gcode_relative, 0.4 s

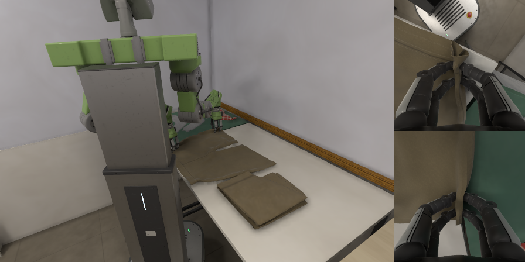R 545 -344 15, -5 -2 -100, 93 37 -5, 0, tips 19 -9 146, 18 7 147, -18 7 146, -18 -9 146. L 295 -52 17, -3 -5 -100, 62 78 -5, 1, tips 18 3 147, 18 -14 147, -18 -9 147, -18 7 147. Base. Camera -809 -287 684, 89 6 -44, 4 -100 -6

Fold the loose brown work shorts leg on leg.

T1 G91 G1 X-2.0 Y-1.4 Z13.6 A-0.5 B-0.4 C0.5 S0.0
T2 G91 G1 X-0.9 Y-0.5 Z7.7 A-0.3 B-0.1 C-0.5 S0.0
